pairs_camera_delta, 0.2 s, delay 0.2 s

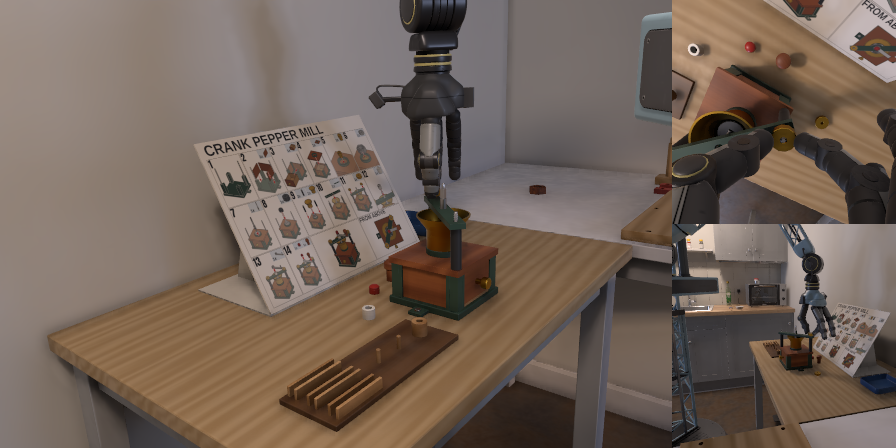R 162 -72 982, 5 96 27, 24 -28 93, 19, tips 0 -23 176, 30 97 175, 0 20 178, -30 97 175. Base. Camera 1212, -6 -96 -28

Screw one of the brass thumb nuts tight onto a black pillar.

position x=+0 y=+1 z=-1 rotation rx=+2.6 ry=+48.1 rz=+13.6 grip=-15 thumb thumb_x=+0 thumb_y=+3 thumb_z=-1 index index_x=+0 index_y=+12 index_z=-6 middle middle_x=+0 middle_y=-6 middle_z=-2 ring ring_x=+0 ring_y=+12 ring_z=-6 | base forward=+0 left=+0 turn_left=+0.0
